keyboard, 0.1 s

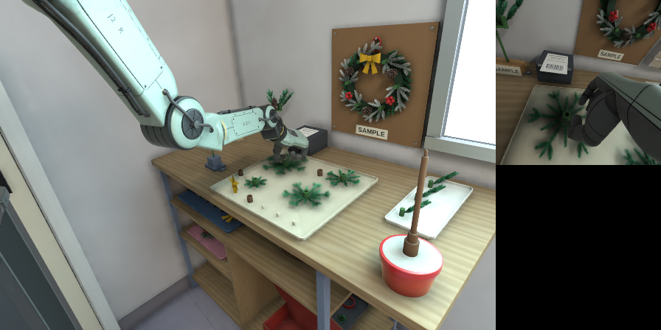R 90 472 968, -13 93 35, 94 0 34, 14, tips 22 33 129, 23 80 131, 8 52 89, -13 48 80. Camera 521, -5 44 89, 99 12 0

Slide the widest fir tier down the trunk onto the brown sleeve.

> a1 f3 w2
